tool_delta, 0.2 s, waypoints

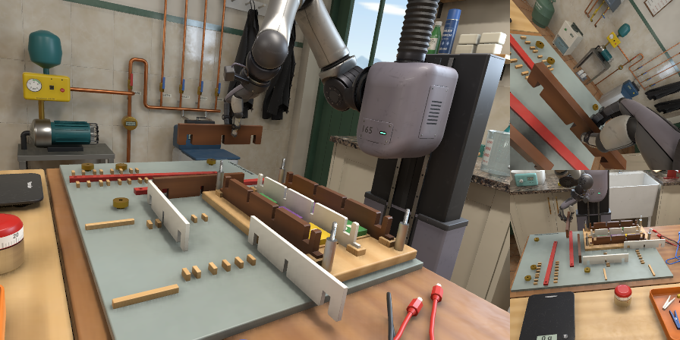R -39 116 778, 0 100 0, -52 0 86, 11, tips 13 29 105, 18 49 106, 4 57 105, -11 49 103. Base. Camera 261, 3 25 97, 99 -12 0

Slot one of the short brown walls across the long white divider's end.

R468402499500500499489t500514496i499489496m500500500r500497499 B500500500
